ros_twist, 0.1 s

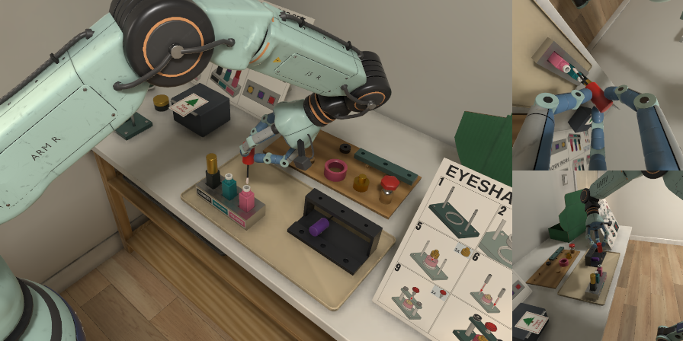R 482 -11 202, -44 57 -69, -26 66 71, 21, tips 0 -18 144, 17 9 146, -16 9 146. Base. Camera 50 -519 766, 48 55 -68, 76 -65 0

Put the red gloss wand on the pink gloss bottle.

twist: {linear: {x: 0.001, y: 0.015, z: -0.049}, angular: {x: 0.14, y: -0.22, z: 0.43}}
gripper: {position: 0.006}
thumb: {thumb_x: 0.000, thumb_y: 0.000, thumb_z: 0.000}
index: {index_x: 0.000, index_y: 0.000, index_z: 0.000}
middle: {middle_x: 0.000, middle_y: 0.000, middle_z: 0.000}
cmd_vel: {linear: {x: 0.000, y: 0.000}, angular: {z: 0.00}}
